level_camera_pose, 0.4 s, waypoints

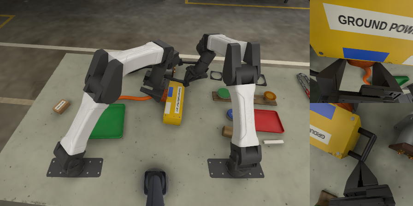R 148 620 557, -37 91 -20, -44 2 90, 0. L 26 612 477, -20 98 4, -25 -1 -97, 70. Camera 635, 0 82 58, 100 0 0
R537655389463591480456502590000 L507653369480598504475499403070

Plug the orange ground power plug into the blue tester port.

R537655390463591480460504592000 L506653369480598504476499403059
